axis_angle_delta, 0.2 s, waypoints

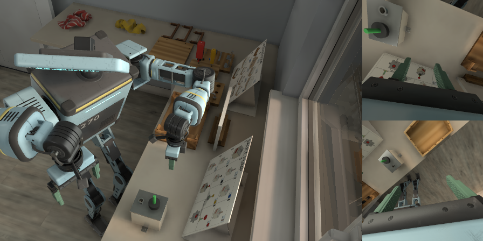R 450 -309 455, 0 0 -100, 0 -100 0, 110. L 474 76 230, 1 -1 -100, -50 86 -1, 57. Base. Camera 935 -489 1234, -42 54 -72, 74 67 7

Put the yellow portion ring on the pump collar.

right position: 0.0 0.0 0.0; rotation: -0.96 -0.26 -0.09 0.1
left position: -2.3 6.2 -0.8; rotation: 0.00 0.03 1.00 18.3; gripper: 4.3
base: 0.0 0.0 0.0
